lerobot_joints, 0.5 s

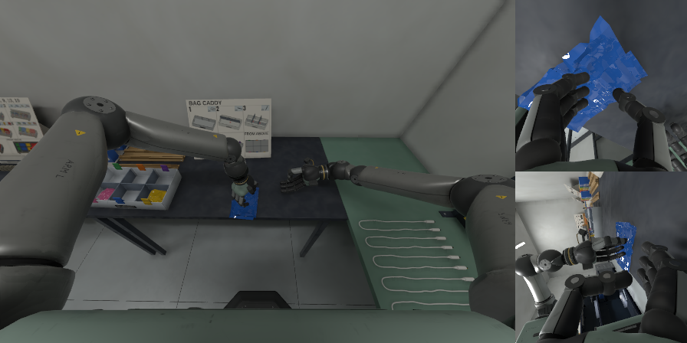R joints 72 46 -112 76 10 55 -115, 583 -103 874, 1 98 -21, -1 -21 -98, 21, tips 0 27 111, 23 66 147, 0 66 147, -23 65 147. L joints 97 15 -125 92 -47 -1 -59, 552 42 783, 13 -13 -98, 68 -71 18, 35, tips 0 27 145, 23 -26 146, 0 -26 147, -23 -27 146. Torso joints 706. Base. Head 0 49. Camera 134 -1 1430, 66 0 -75, 0 -100 0
{"right_j1.pos": 72.3, "right_j2.pos": 46.1, "right_j3.pos": -112.3, "right_j4.pos": 75.8, "right_j5.pos": 9.5, "right_j6.pos": 54.8, "right_j7.pos": -114.9, "right_grip.pos": 17, "right_thumb_x.pos": 0.0, "right_thumb_y.pos": 27.0, "right_thumb_z.pos": 111.0, "right_index_x.pos": 23.0, "right_index_y.pos": 65.7, "right_index_z.pos": 146.7, "right_middle_x.pos": 0.0, "right_middle_y.pos": 65.5, "right_middle_z.pos": 146.6, "right_ring_x.pos": -23.0, "right_ring_y.pos": 65.5, "right_ring_z.pos": 146.7, "left_j1.pos": 96.5, "left_j2.pos": 15.2, "left_j3.pos": -125.1, "left_j4.pos": 92.4, "left_j5.pos": -47.1, "left_j6.pos": -0.6, "left_j7.pos": -59.2, "left_grip.pos": 28, "left_thumb_x.pos": 0.0, "left_thumb_y.pos": 27.1, "left_thumb_z.pos": 144.9, "left_index_x.pos": 23.0, "left_index_y.pos": -25.5, "left_index_z.pos": 146.4, "left_middle_x.pos": 0.0, "left_middle_y.pos": -25.6, "left_middle_z.pos": 146.6, "left_ring_x.pos": -23.0, "left_ring_y.pos": -27.2, "left_ring_z.pos": 146.3, "t1.pos": 706.1, "forward.pos": 0.0, "left.pos": 0.0, "turn_left.pos": 0.0, "pan.pos": 0.0, "tilt.pos": 48.8}

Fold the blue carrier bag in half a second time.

{"right_j1.pos": 72.4, "right_j2.pos": 46.2, "right_j3.pos": -112.3, "right_j4.pos": 76.1, "right_j5.pos": 9.5, "right_j6.pos": 54.6, "right_j7.pos": -114.9, "right_grip.pos": 16, "right_thumb_x.pos": 0.0, "right_thumb_y.pos": 26.7, "right_thumb_z.pos": 111.1, "right_index_x.pos": 23.0, "right_index_y.pos": 65.6, "right_index_z.pos": 146.6, "right_middle_x.pos": 0.0, "right_middle_y.pos": 65.1, "right_middle_z.pos": 146.3, "right_ring_x.pos": -23.0, "right_ring_y.pos": 65.6, "right_ring_z.pos": 146.6, "left_j1.pos": 96.8, "left_j2.pos": 15.4, "left_j3.pos": -125.3, "left_j4.pos": 92.6, "left_j5.pos": -47.1, "left_j6.pos": -0.3, "left_j7.pos": -60.2, "left_grip.pos": 30, "left_thumb_x.pos": 0.0, "left_thumb_y.pos": 29.1, "left_thumb_z.pos": 144.9, "left_index_x.pos": 23.0, "left_index_y.pos": -27.5, "left_index_z.pos": 146.4, "left_middle_x.pos": 0.0, "left_middle_y.pos": -28.6, "left_middle_z.pos": 146.6, "left_ring_x.pos": -23.0, "left_ring_y.pos": -28.2, "left_ring_z.pos": 147.2, "t1.pos": 706.0, "forward.pos": 0.0, "left.pos": 0.0, "turn_left.pos": 0.0, "pan.pos": 0.0, "tilt.pos": 48.8}
